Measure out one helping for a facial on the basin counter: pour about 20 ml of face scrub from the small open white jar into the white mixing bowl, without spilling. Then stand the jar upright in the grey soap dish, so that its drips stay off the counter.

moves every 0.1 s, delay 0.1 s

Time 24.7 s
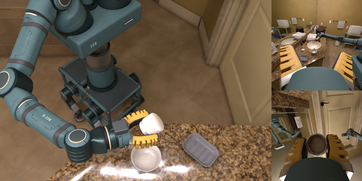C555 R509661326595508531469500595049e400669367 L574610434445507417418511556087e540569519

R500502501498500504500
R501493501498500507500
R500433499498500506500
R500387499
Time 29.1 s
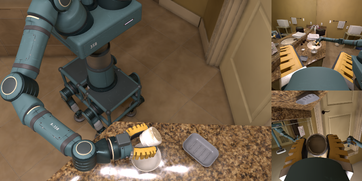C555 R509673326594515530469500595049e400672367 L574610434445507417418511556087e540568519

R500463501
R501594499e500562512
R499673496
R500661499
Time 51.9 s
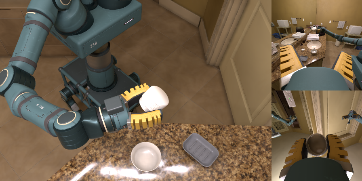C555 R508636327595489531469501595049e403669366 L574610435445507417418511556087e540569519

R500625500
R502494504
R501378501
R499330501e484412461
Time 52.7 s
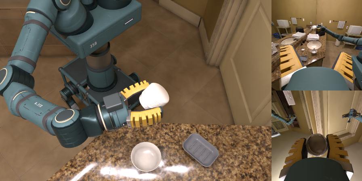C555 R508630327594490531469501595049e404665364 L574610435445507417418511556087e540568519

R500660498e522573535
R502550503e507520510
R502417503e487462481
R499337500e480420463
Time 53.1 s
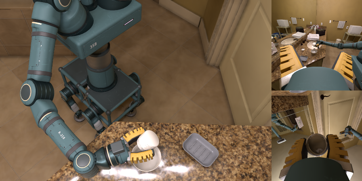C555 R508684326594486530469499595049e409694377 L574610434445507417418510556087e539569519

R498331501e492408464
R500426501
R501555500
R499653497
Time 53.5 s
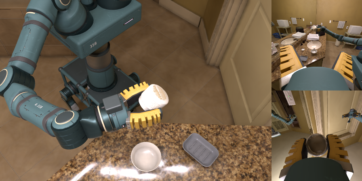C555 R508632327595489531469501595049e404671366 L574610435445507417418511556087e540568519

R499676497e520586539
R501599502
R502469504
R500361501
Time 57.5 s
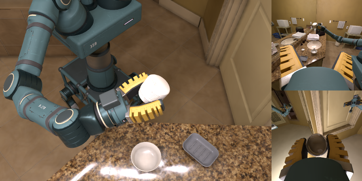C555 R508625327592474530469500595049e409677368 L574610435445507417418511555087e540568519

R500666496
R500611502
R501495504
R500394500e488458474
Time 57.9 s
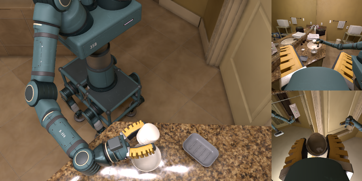C555 R508677326591471529469499595049e413698379 L574610434445507417418511556087e539569519

R499347500e488431462
R500341501e496417462
R501427502e500461483
R500555501e501534514
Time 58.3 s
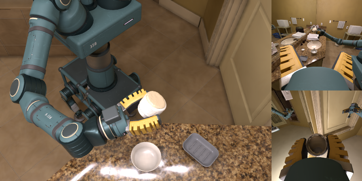C555 R508626326591473530469500595049e409673366 L573610434445507417418511556087e540569519

R499645496e504580536
R499665496e512575540
R501623502
R501507504
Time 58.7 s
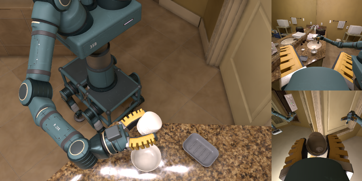C555 R507666325591471529469500595049e411693376 L573610434445507417418511556087e540569519

R501402501e489462476
R499348499e488433462
R500338501e496417461
R500414502
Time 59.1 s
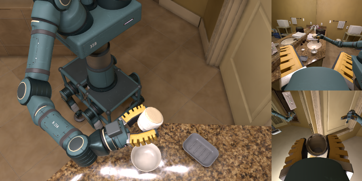C555 R508636325591473530469500595049e409674366 L573610434445507417418511556087e540568519

R500541501
R499639496
R500665496
R501630501
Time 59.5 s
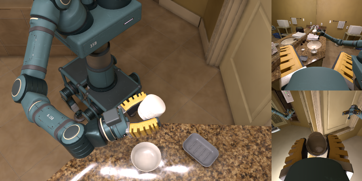C555 R508647326592472529470500595049e409685372 L574610435445507417417511555087e540569519

R501523504
R500411501e489466479
R499351500e487436463
R500340501e494418461
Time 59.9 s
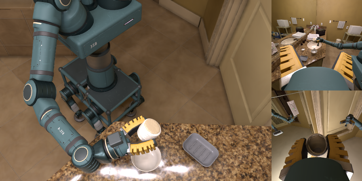C555 R508653326591473530469500595049e410684371 L574610434445507417418511556087e540568519

R501405502
R500534501
R498633496
R499666496
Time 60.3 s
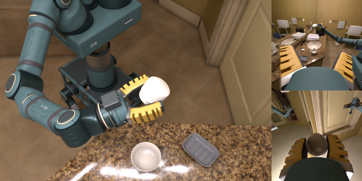C555 R508627327592474530469501595049e409674367 L574610435445507417418511556087e540568519

R501641501
R502536504
R501421501e490470481
R499351499e486437463
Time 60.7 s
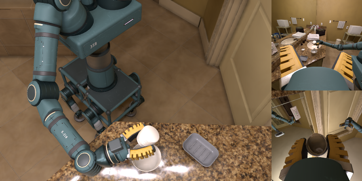C555 R508677326591471529469499595049e412697379 L574610434445507417417511556087e539569519

R499338501e493419461
R500394502
R501517501
R499625497
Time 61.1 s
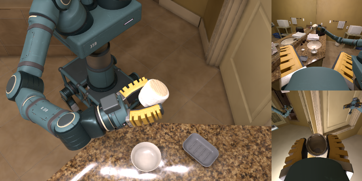C555 R508620327592474531469501595049e409669365 L574610435445507417418511556087e540568519

R499662496
R500647500
R501547504
R501428502e491473483
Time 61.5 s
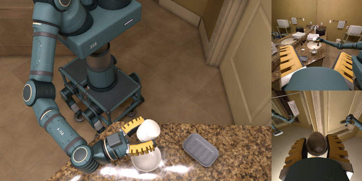C555 R508675325591471529469500595049e412697378 L574610434445507417418511556087e540569519

R500355499e487439464
R499341501e494422461
R500385502
R501502501
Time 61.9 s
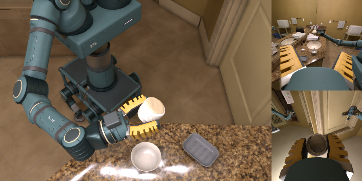C555 R508632326592473530469500595049e409677368 L573610435445507417418511556087e540568519

R500616497
R499663496
R500655499
R501557503
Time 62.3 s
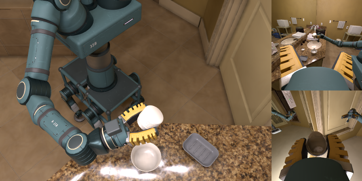C555 R508659325591472529469500595049e410691375 L573610434445507417418511556087e540568519

R501440503
R500388501e487457473
R499432502
R500482500
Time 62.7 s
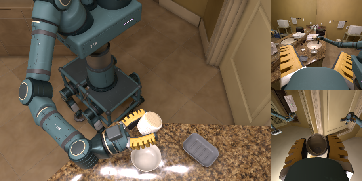C555 R508653326591473530469500595049e410688373 L573610434445507417418511556087e540568519

hold
hold
hold
hold
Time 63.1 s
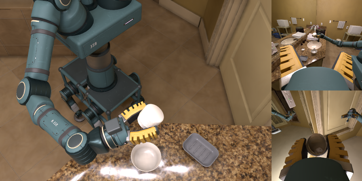C555 R508649326591472530469500595049e410686372 L574610434445507417418511556087e540568519

hold
hold
hold
hold
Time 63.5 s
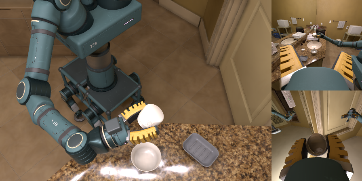C555 R508649326591472530469500595049e410687372 L574610434445507417418511556087e540568519

hold
hold
hold
hold
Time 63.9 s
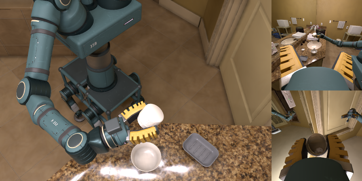C555 R508649326591472530469500595049e410687372 L574610434445507417418511556087e540568519

hold
hold
R500434499
R500377499
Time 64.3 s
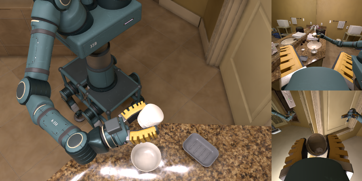C555 R508649326591472530469500595049e410686372 L574610434445507417418511556087e540568519

R500437503
R500566502e502541517
R500654496e509587539
R501671496e519578542
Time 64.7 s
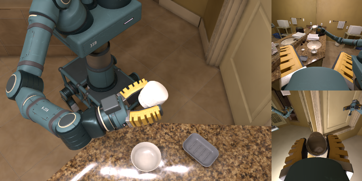C555 R508633327592473530469500595049e409678368 L574610436445507417417511555087e540568519

R501602502
R501468505
R500362500
R499330500e488414456
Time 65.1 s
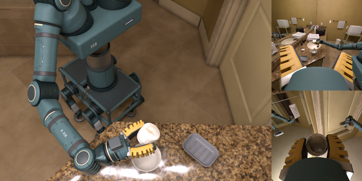C555 R508669326591471529469499595049e412695377 L574610434445507417418511556087e539569519

R500370502e497430470
R501493502
R500606499
R499668496e511588543
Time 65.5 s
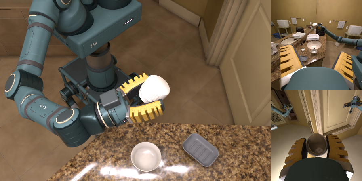C555 R508623327592474530469501595049e409672366 L574610435445507417418511556087e540568519

R500658499e520567539
R501550503e507519512
R501418502e489466479
R499338500e483426457
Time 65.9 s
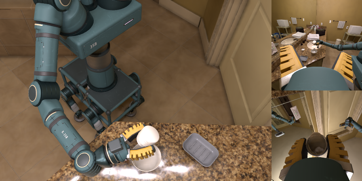C555 R508677326591470529469499595049e413698380 L574610434445507417417511556087e539569519

R499332502e492411457
R501413502
R501541501
R499640496
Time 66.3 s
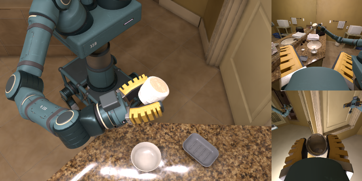C555 R508620327592474531468501595049e409670365 L574610435445507417418511556087e540568519

R499673496e516582544
R501625501e517551531
R502492503e500497498
R500380500e485449468
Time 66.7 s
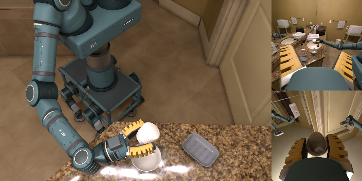C555 R508677326591471529469499595049e413698380 L574610434445507417418511556087e539568519

R499334501e486419456
R500352502e494419464
R501468501e499483493
R500589498e502553523
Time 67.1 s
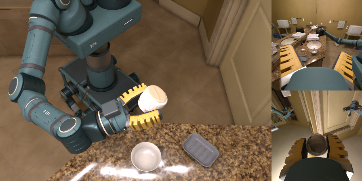C555 R508622326591473530469500595049e409671365 L573610435445507417418511556087e539569519

R498660495e509586541
R499672498e518574542
R501572503e509528517
R502440503e492476485
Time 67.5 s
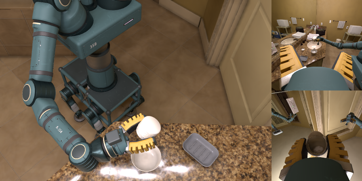C555 R507672325591471529469500595049e413696378 L573610434445507417418511556087e540569519

R500348500e483432460
R499335501e490414458
R500395502
R501518501
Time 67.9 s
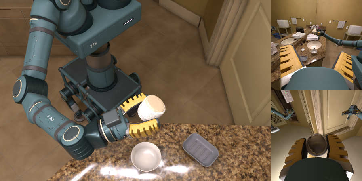C555 R508630326591473530469500595049e409676367 L573610435445507417418511556087e540568519

R500624497
R499668496e513584543
R500640500e518558534
R501520503e503508505
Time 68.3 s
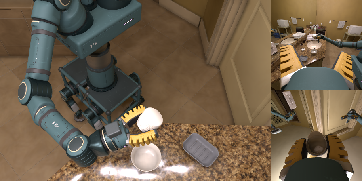C555 R507662325591471529470500595049e411692376 L573610434445507417418511556087e540568519

R501396501e487456473
R499333501e484422456
R500342502
R501440501
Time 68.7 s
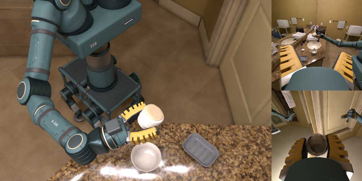C555 R508640326591473530469500595049e410682370 L573610435445507417418511556087e540568519

R501566499
R498653496
R499672497e518578544
R501599501
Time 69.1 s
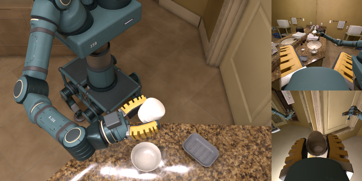C555 R508650326591472529469500595049e410687373 L574610434445507417417511556087e540569519

R502464503
R500392501
R498423503
R500477501
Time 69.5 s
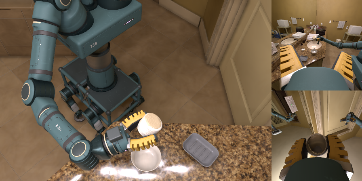C555 R508650326591473530469500595049e409686372 L573610435445507417418511556087e540568519

hold
hold
R499499500
hold
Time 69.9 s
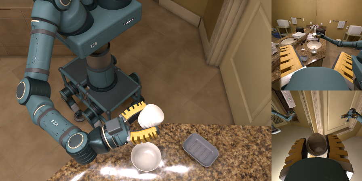C555 R508649326591472530469500595049e409686372 L574610434445507417418511556087e540568519

R500500498
hold
R499499500
hold
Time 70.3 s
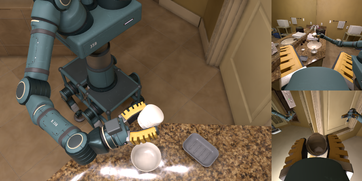C555 R508649326591472530469500595049e409686372 L574610434445507417418511556087e540568519

hold
hold
hold
hold
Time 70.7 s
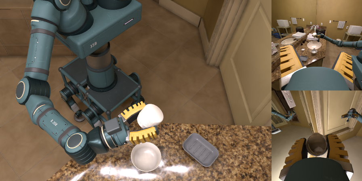C555 R508649326591472530469500595049e409686372 L574610434445507417418511556087e540568519

hold
hold
hold
hold
